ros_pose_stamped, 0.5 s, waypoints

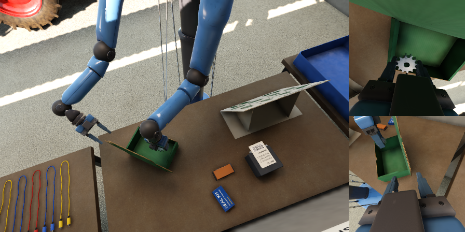R 630 -65 988, -2 75 -67, 100 2 0, 52. L 508 182 920, -1 2 -100, 22 -98 -2, 53. Base. Camera 617 442 1717, -32 -33 -89, -55 83 -11
right_pose: {position: {x: 0.6301, y: -0.0646, z: 0.9878}, orientation: {x: -0.638, y: -0.653, z: -0.285, w: 0.292}}
right_gripper: {position: 0.0519}
left_pose: {position: {x: 0.5077, y: 0.1821, z: 0.9204}, orientation: {x: -0.994, y: -0.108, z: 0.004, w: 0.009}}
left_gripper: {position: 0.0528}
base: {forward: 0.0000, left: 0.0000, turn_left: 0.000}

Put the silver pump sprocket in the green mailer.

right_pose: {position: {x: 0.6298, y: -0.0647, z: 0.9880}, orientation: {x: -0.638, y: -0.653, z: -0.285, w: 0.292}}
left_pose: {position: {x: 0.5177, y: 0.1631, z: 0.9120}, orientation: {x: -0.997, y: -0.080, z: 0.022, w: -0.002}}
left_gripper: {position: 0.0429}
base: {forward: -0.0001, left: 0.0000, turn_left: 0.000}
